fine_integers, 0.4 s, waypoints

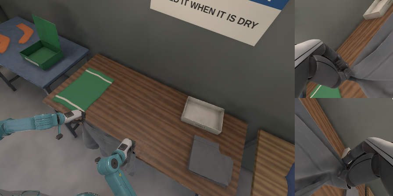R 509 -163 292, 23 -23 -95, 97 14 20, 0, tips 17 45 122, 22 58 126, 3 55 124. L 509 167 293, 20 -6 -98, -95 25 -21, 0, tips 13 -48 121, 21 -49 123, 6 -57 126. Base. Camera 277 -299 1166, 54 20 -81, 47 -88 10
50945,-16334,29241,18673,21006,-286,0,1695,4508,12208,2158,5772,12589,304,5453,12433,50868,16672,29338,-18385,23775,-2570,0,1309,-4763,12112,2119,-4896,12290,622,-5686,12595,0,0,0

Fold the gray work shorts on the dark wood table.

50973,-16398,25114,18668,21017,-294,0,2042,7569,10405,1933,3157,11227,451,4366,11869,50821,16741,25182,-18395,23814,-2452,0,2034,-7575,10399,1951,-3170,11296,519,-4162,11784,6,-1,0
